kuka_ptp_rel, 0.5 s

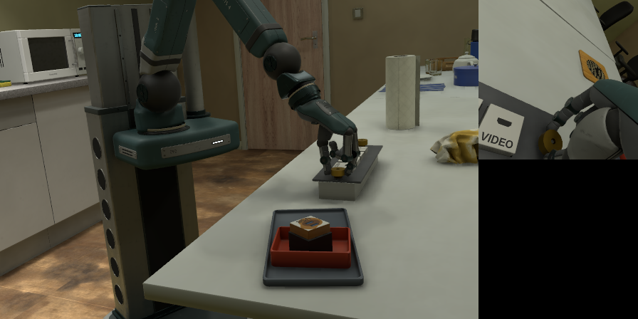R joints -10 21 118 5 0, 582 105 59, 0 0 -100, 99 17 0, 9, tips 8 31 125, 22 65 126, 7 44 70. Torso joints 470. Base. Camera 1216 -565 318, -80 55 -24, 58 81 -8

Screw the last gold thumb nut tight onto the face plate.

PTP_REL {A1 -0.02, A2 -0.05, A3 0.04, A4 -0.01, A5 0.01}
GRIP(12.0)
SET_thumb({thumb_x 0.4, thumb_y -15.6, thumb_z 3.2})
SET_index({index_x -5.0, index_y 15.6, index_z 3.5})
